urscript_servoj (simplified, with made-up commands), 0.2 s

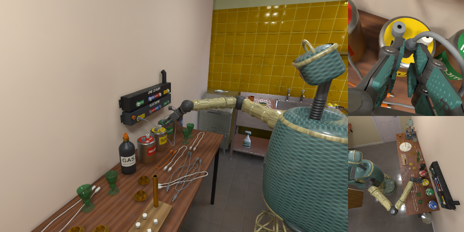R joints 91 52 93 106 -128 -69 -121, 893 -242 250, 72 -1 -70, 2 -100 3, 16. Torso joints 687. Base. Camera 256 916 804, 42 -84 -35, -89 -45 1
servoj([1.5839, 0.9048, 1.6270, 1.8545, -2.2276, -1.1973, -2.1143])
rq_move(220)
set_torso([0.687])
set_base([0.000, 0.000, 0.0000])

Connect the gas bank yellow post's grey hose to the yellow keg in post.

servoj([1.5845, 0.9040, 1.6269, 1.8533, -2.2268, -1.1975, -2.1148])
rq_move(255)
set_base([0.000, 0.000, 0.0003])
